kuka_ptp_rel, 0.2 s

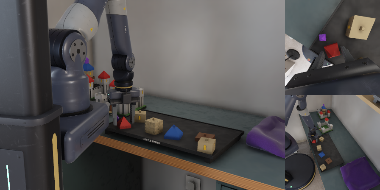R joints 17 49 117 0 13 -51, 353 -91 786, 0 0 -100, 56 -83 0, 56. Torso joints 527. Base. Camera -829 -439 1202, 94 22 -25, 23 -97 1

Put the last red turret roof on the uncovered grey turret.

PTP_REL {A1 -0.07, A2 0.85, A3 -0.11, A4 0.00, A5 -0.74, A6 0.07}
